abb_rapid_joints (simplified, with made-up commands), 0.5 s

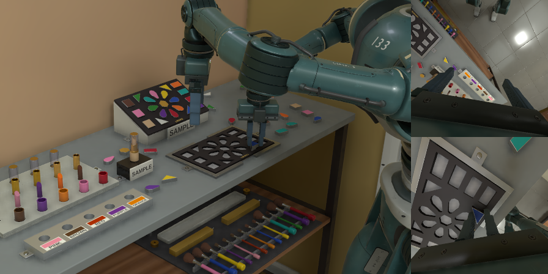R joints 20 77 -47 113 -113 71 117, 336 -383 869, 1 0 -100, -99 -13 -1, 21. L joints 102 14 -92 82 -78 92 -112, 481 17 1125, 0 0 -100, 0 100 0, 110. Torso joints 478. Base. Camera 400 1348 1672, 4 -91 -42, -100 -6 3
T_ROB_R: MoveAbsJ [20.2,77.1,-47.1,113.3,-112.6,71.1,116.9], v10, fine, tool0;
T_ROB_R: g_MoveTo 21.4;
T_ROB_L: MoveAbsJ [102.1,14.3,-92.3,82.0,-78.5,92.3,-112.3], v10, fine, tool0;
T_ROB_L: g_MoveTo 110.0;
Set_torso [478.2];
Set_base [0.0,0.0,0.0];

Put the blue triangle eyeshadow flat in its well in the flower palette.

T_ROB_R: MoveAbsJ [19.8,76.3,-47.5,112.4,-113.4,70.5,116.9], v20, fine, tool0;
T_ROB_R: g_MoveTo 19.0;
Set_base [0.2,0.1,0.0];
